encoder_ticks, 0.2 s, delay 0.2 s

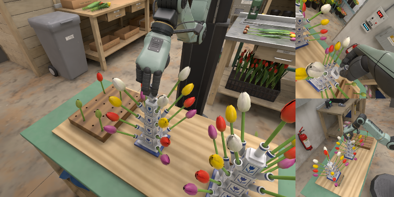R joints 5 17 111 -1 -91 -12, 645 -49 1111, -1 -14 -99, 100 5 -2, 8, tips 20 42 149, 31 68 150, 8 69 149, -13 51 70. Torso joints 826. Camera 1029 113 1431, -68 -32 -66, -41 91 -2
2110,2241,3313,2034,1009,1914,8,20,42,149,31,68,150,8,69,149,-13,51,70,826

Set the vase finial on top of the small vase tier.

2137,2233,3313,2098,1019,1872,0,21,48,147,30,64,149,8,68,149,-13,51,70,826
